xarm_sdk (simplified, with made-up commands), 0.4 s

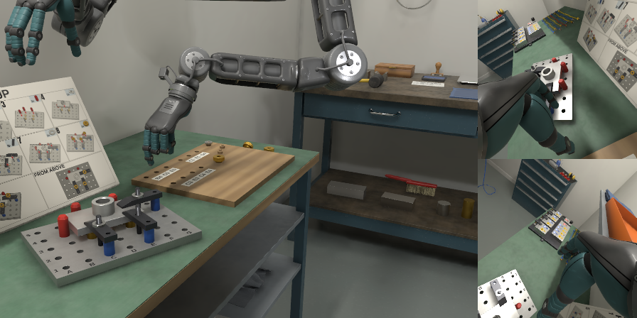R 634 -48 370, 0 0 -100, 100 0 0, 96, tips 15 -12 123, 21 106 124, 4 106 125, -13 107 122. L 383 -1 116, -8 -14 -99, -99 8 7, 44, tips 15 0 125, 15 -76 125, 6 -43 74, -10 -40 66. Base. Camera 1303 565 471, -88 -35 -32, -38 93 1
right.set_servo_cartesian([634.4, -47.7, 370.0, -179.9, 0.0, 90.0])
right.set_gripper_position(850)
right.move_thumb(14.9, -12.0, 123.1)
right.move_index(21.1, 105.7, 124.2)
right.move_middle(4.0, 106.3, 125.3)
right.move_ring(-12.5, 106.7, 121.6)
left.set_servo_cartesian([383.3, -1.4, 116.4, 176.1, -8.1, -94.1])
left.set_gripper_position(392)
left.move_thumb(15.1, -0.4, 124.9)
left.move_index(15.3, -76.2, 125.3)
left.move_middle(6.3, -43.3, 74.3)
left.move_ring(-9.7, -40.3, 65.6)
base.move(0.0, 0.0, 0.0)

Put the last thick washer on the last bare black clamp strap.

right.set_servo_cartesian([634.4, -47.6, 370.5, -180.0, 0.0, 90.0])
left.set_servo_cartesian([278.6, -19.4, 106.9, 176.6, -5.7, -94.2])
left.set_gripper_position(290)
left.move_thumb(15.1, -12.7, 124.6)
left.move_index(15.3, -72.1, 125.4)
left.move_middle(6.3, -44.3, 74.3)
left.move_ring(-9.7, -40.3, 65.7)
